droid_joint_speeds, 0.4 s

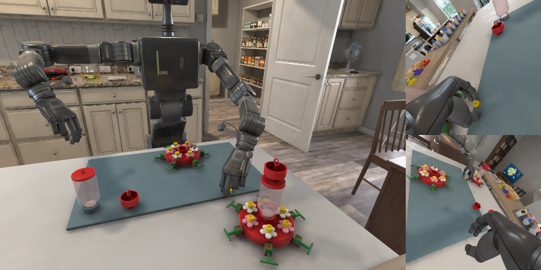R joints 111 87 -120 102 112 -50 -40, 409 -409 164, -1 1 -100, 71 70 0, 24, tips 15 27 125, 23 66 125, 6 67 125, -10 40 66, -22 39 60. L joints 61 11 -54 43 68 -54 -33, 642 73 27, 0 0 -100, -65 76 0, 26, tips 15 -26 125, 24 -68 125, 6 -67 125, -10 -40 66, -21 -39 60. Torso joints 327. Base. Camera 1160 -195 462, -87 29 -39, 31 95 2

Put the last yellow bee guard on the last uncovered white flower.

[0.00, 0.00, 0.00, 0.00, 0.00, 0.00, 0.00, 0.74, 0.000, 0.000, 0.000, 0.000, 0.000, 0.000, 0.000, 0.000, 0.000, 0.000, 0.000, 0.000, 0.000, 0.000, 0.000, 0.00, -0.01, 0.00, -0.03, 0.01, 0.01, -0.02, 0.83, 0.000, -0.015, 0.000, -0.001, 0.012, 0.000, 0.000, 0.014, 0.000, 0.000, 0.000, 0.000, 0.000, 0.000, 0.000, 0.000, 0.000, 0.000, 0.000]
